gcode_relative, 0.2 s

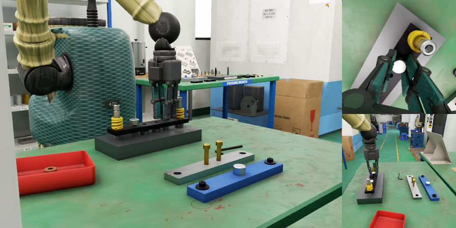R 578 -20 937, 1 0 -100, 94 34 1, 21. Base. Camera 1378 -571 1125, -80 57 -19, 58 81 0

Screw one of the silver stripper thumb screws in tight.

G91 G1 X-0.4 Y0.2 Z0.0 A0.0 B0.0 C2.1 S31.5
